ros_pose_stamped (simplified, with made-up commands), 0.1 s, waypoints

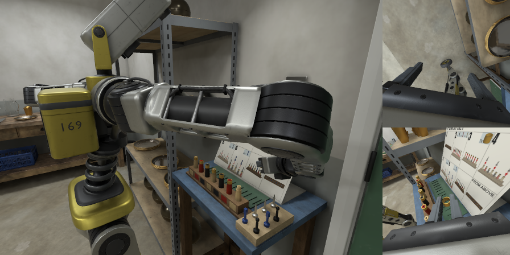R 462 -267 175, 35 83 -44, 92 -39 1, 18. L 119 471 144, 0 0 -100, 78 -63 0, 110. Base. Camera -79 -628 482, 54 80 -28, 83 -56 -2
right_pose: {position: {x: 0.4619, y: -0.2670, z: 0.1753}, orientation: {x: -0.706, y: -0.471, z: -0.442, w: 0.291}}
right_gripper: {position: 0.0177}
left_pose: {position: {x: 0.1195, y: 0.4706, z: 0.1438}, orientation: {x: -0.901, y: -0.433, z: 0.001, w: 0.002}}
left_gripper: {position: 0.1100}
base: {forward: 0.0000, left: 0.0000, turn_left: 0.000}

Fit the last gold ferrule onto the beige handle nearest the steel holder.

right_pose: {position: {x: 0.4264, y: -0.2512, z: 0.1560}, orientation: {x: -0.668, y: -0.524, z: -0.416, w: 0.326}}
right_gripper: {position: 0.0000}
left_pose: {position: {x: 0.1201, y: 0.4706, z: 0.1438}, orientation: {x: -0.904, y: -0.428, z: -0.001, w: 0.004}}
base: {forward: -0.0004, left: 0.0000, turn_left: 0.000}
